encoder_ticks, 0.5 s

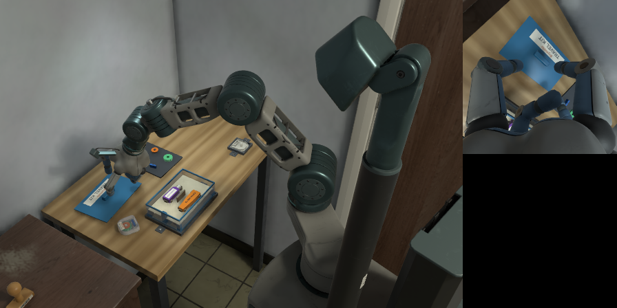R joints 32 -64 35 88 8 35 99, 675 167 869, 37 10 -92, 31 -95 2, 89, tips 0 -54 157, 49 0 157, 0 54 158, 24 0 99. Torso joints 530. Base. Camera -260 649 1827, 54 -54 -65, -70 -71 0
2409,1318,2448,3047,2137,2446,3171,89,0,-54,157,49,0,157,0,54,158,24,0,99,530,0,0,2048

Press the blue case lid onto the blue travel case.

2091,1745,2730,2546,2041,2902,3116,89,0,-54,157,49,0,157,0,54,158,23,0,99,530,0,0,2048
